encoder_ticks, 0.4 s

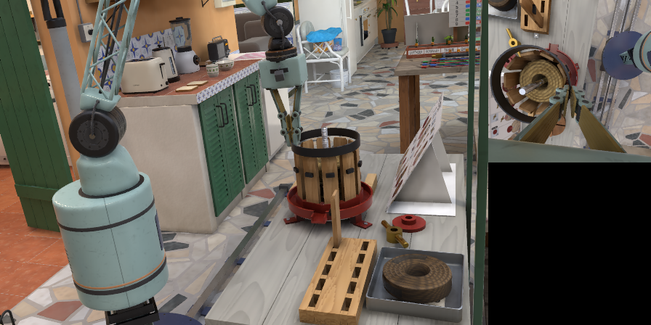R joints 16 19 128 -2 32 -65, 566 -164 245, 3 -2 -100, -76 64 -4, 5. Torso joints 42. Base. Camera 13 -1497 690, 27 91 -33, 94 -32 -13
2235,2262,3501,2028,2408,1311,5,42,0,0,2048

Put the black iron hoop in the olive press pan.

2232,2289,3527,2013,2345,1328,0,42,0,0,2048
